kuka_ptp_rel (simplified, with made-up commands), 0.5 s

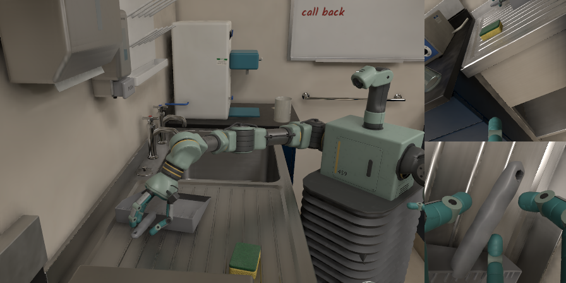R joints 97 13 -81 31 -133 79 -136, 816 -220 55, 61 -4 -79, 53 -71 45, 53, tips 0 -35 147, 30 17 147, -30 17 147. L joints 9 33 63 143 -103 109 -131, 317 306 110, 71 -70 -7, -70 -71 -1, 142, tips 0 82 147, 71 -41 147, -71 -41 147. Torso joints 209. Camera 1189 531 601, -60 -72 -35, -77 64 0

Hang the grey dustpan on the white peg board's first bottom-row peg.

R: PTP_REL {A1 -0.01, A2 -0.17, A3 0.06, A4 -0.57, A5 0.17, A6 -0.18, A7 -0.36}
R: GRIP(31.4)
R: SET_thumb({thumb_x 0.0, thumb_y 12.7, thumb_z 0.0})
R: SET_index({index_x -10.6, index_y -6.2, index_z -0.1})
R: SET_middle({middle_x 10.6, middle_y -6.2, middle_z -0.1})
